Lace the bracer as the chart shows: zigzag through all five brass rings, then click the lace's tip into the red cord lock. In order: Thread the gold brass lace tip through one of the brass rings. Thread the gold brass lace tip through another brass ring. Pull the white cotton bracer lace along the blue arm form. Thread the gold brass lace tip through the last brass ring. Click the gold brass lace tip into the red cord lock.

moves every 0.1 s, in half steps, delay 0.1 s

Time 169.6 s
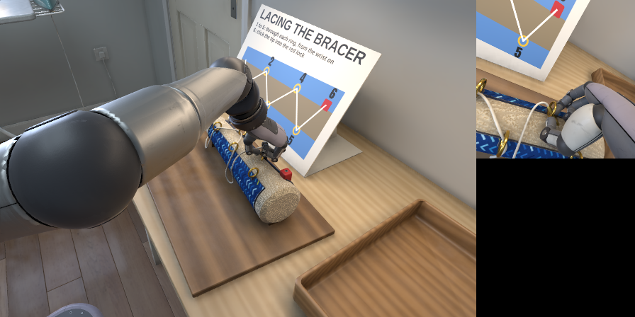C540 R513603374481597515598518510001t515530590i515549592m505537557r491535551e470543295

R490496501i501492496
hold
Ri502491495
hold
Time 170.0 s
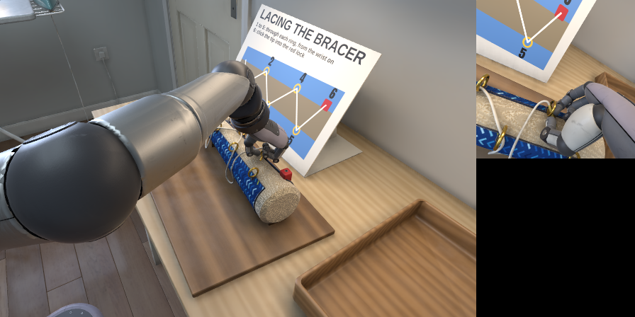C540 R513604374480597515597518515000t515530590i515549592m505537557r491535551e470544294

Rt500503500i501495497m500500505r500499505
R492496502t499504500i500498499
Ri500499500
Rt500503501i500499500
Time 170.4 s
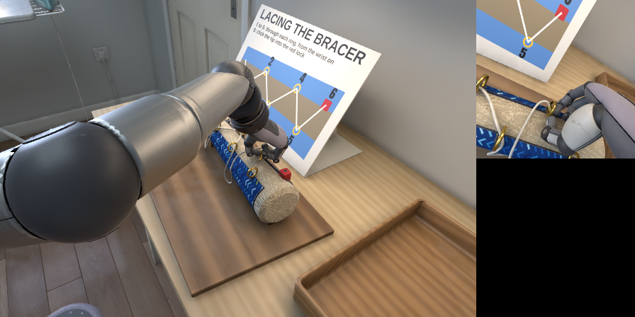C540 R513604374480597515597518515000t515532590i515549592m505536561r491534554e470544294

Rt500503500
Rt500503500
Rt500500499i501496498r500500499
Rt501501498i501495497m500500498r500500497
